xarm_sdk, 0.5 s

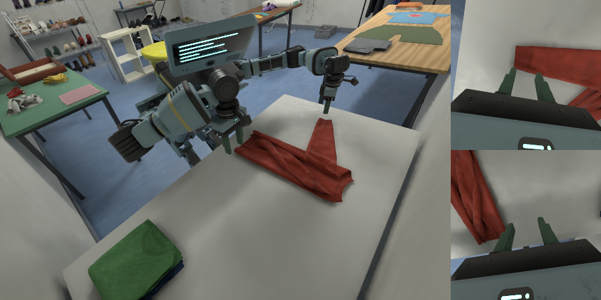R 500 -226 217, 7 0 -100, 0 -100 0, 49. L 590 329 92, 1 0 -100, 28 -96 0, 40. Base. Camera 863 -585 669, -55 49 -67, 73 67 -12
right.set_servo_cartesian([500.5, -225.6, 217.1, 179.9, -3.9, -0.2])
right.set_gripper_position(375)
left.set_servo_cartesian([590.0, 329.3, 92.3, 179.8, -0.6, 16.6])
left.set_gripper_position(306)
base.move(0.0, 0.0, 0.0)

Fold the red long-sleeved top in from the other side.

right.set_servo_cartesian([541.4, -267.0, 205.3, 179.9, -6.3, -0.2])
left.set_servo_cartesian([595.6, 350.1, 26.7, 179.8, -0.1, 18.1])
base.move(-0.1, 0.0, 0.0)
